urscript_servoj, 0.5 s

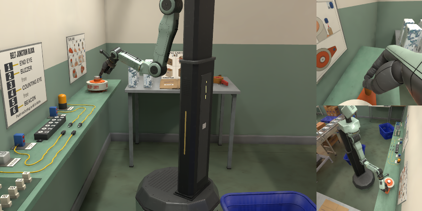R joints -5 7 103 -22 -66 77, 691 12 101, 50 30 -81, 52 -85 0, 0, tips 20 46 149, 23 63 151, 8 52 89, -14 49 80. Torso joints 726. Base. Camera -999 1673 533, 55 -79 -28, -82 -57 1
servoj([-0.0922, 0.1286, 1.8007, -0.3753, -1.1506, 1.3436])
rq_move(255)
set_thumb([0.020, 0.046, 0.149])
set_index([0.023, 0.063, 0.151])
set_middle([0.008, 0.052, 0.089])
set_ring([-0.014, 0.049, 0.080])
set_torso([0.726])
set_base([0.000, 0.000, 0.0000])

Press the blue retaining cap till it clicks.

servoj([-0.0965, 0.1269, 1.8213, -0.3819, -1.1730, 1.3483])
set_thumb([0.020, 0.053, 0.146])
set_index([0.024, 0.054, 0.147])
set_middle([0.008, 0.052, 0.083])
set_ring([-0.014, 0.049, 0.075])
set_base([0.000, 0.000, 0.0001])
